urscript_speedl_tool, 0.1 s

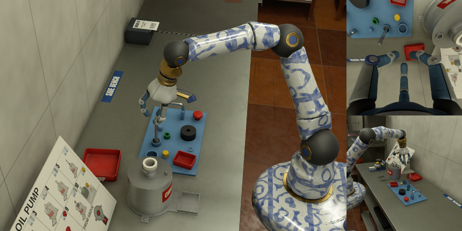R -37 940 1088, -25 97 6, -65 -12 -75, 26, tips 0 -21 147, 18 11 146, -18 10 146. Base. Camera 1159, 2 65 76, 100 -2 0

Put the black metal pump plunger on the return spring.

speedl(in_tool([-0.114, -0.172, 0.098, 0.07, -0.03, 0.35]), a=5)
rq_move(208)
set_thumb([0.000, 0.000, 0.000])
set_index([0.000, 0.000, 0.000])
set_middle([0.000, 0.000, 0.000])
set_base([0.000, 0.000, 0.00])
